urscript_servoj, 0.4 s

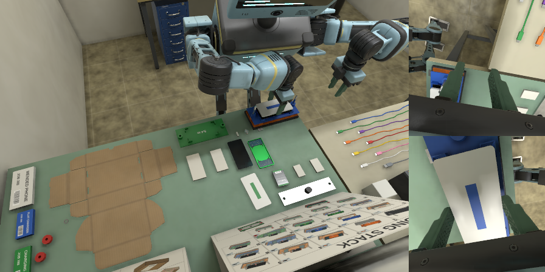R joints 141 2 -99 117 -74 73 12, 306 51 72, 0 0 -100, -99 -16 0, 70. L joints 145 65 -87 136 -65 100 -9, 338 262 172, 0 0 -100, 99 14 0, 36. Torso joints 364. Base. Camera 901 -342 867, -52 7 -85, 14 99 0
servoj([2.4663, 0.0412, -1.7351, 2.0491, -1.2990, 1.2779, 0.2055]) # right
rq_move(92) # right
servoj([2.5246, 1.1366, -1.5237, 2.3670, -1.1318, 1.7393, -0.1619]) # left
rq_move(171) # left
set_torso([0.364])
set_base([0.000, 0.000, 0.0000])

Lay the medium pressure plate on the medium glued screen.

servoj([2.4645, 0.0355, -1.7495, 2.0474, -1.3073, 1.2653, 0.2065]) # right
rq_move(105) # right
servoj([2.5235, 1.1370, -1.5244, 2.3672, -1.1328, 1.7385, -0.1622]) # left
set_base([0.000, 0.000, 0.0001])
